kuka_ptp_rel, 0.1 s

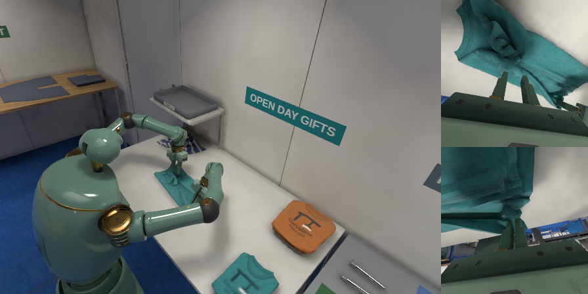R joints 113 30 -101 82 -105 137 3, 485 -171 52, -65 1 -76, -1 -100 0, 6. L joints 128 21 -106 86 152 -99 -76, 544 64 91, -19 -12 -97, 26 -96 7, 28. Torso joints 154. Base. Camera -7 -887 997, 56 61 -56, 76 -65 5

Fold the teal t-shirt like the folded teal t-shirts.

R: PTP_REL {A1 0.07, A2 0.26, A3 0.19, A4 0.56, A5 0.07, A6 -0.01, A7 0.40}
R: GRIP(7.4)
L: PTP_REL {A1 0.85, A2 0.30, A3 0.19, A4 1.73, A5 -0.81, A6 2.64, A7 3.54}
L: GRIP(30.7)
